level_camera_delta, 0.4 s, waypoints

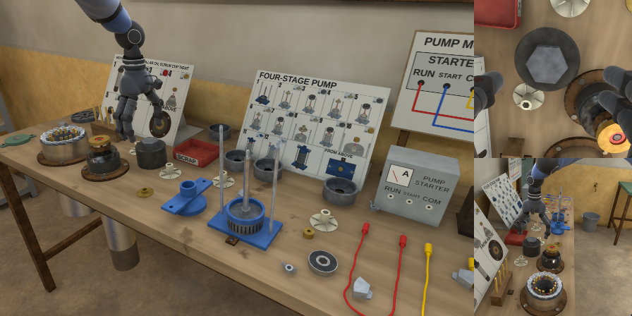R -282 359 856, 1 100 0, -46 0 -89, 108, tips 0 -66 177, 15 64 178, -15 65 178. Camera 486, 1 48 88, 100 -2 0

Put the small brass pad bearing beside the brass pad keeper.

R439483477500582500501t500499500i500501500m500501500
